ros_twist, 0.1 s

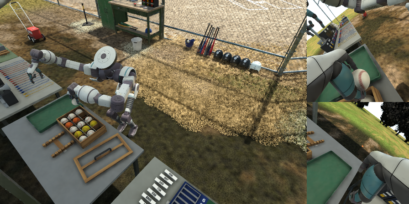R 530 -594 339, 1 1 -100, 99 -16 1, 50, tips 21 10 153, 21 106 155, 9 54 93. L 512 -218 158, 1 -1 -100, 27 96 -1, 43, tips 21 -14 153, 21 -101 154, 9 -55 78. Base. Camera 1503 1027 1355, -69 -27 -67, -35 94 -1

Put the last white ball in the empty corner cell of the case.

right_twist: {linear: {x: 0.000, y: 0.000, z: 0.000}, angular: {x: 0.00, y: 0.00, z: 0.00}}
right_gripper: {position: 0.050}
right_thumb: {thumb_x: 0.000, thumb_y: 0.000, thumb_z: 0.000}
right_index: {index_x: 0.000, index_y: 0.000, index_z: 0.000}
right_middle: {middle_x: 0.000, middle_y: 0.000, middle_z: 0.000}
left_twist: {linear: {x: 0.098, y: 0.223, z: -0.001}, angular: {x: 0.05, y: 0.02, z: 0.20}}
left_gripper: {position: 0.028}
left_thumb: {thumb_x: 0.000, thumb_y: 0.000, thumb_z: 0.000}
left_index: {index_x: 0.000, index_y: 0.000, index_z: 0.000}
left_middle: {middle_x: 0.000, middle_y: 0.000, middle_z: 0.000}
cmd_vel: {linear: {x: 0.000, y: 0.000}, angular: {z: 0.00}}
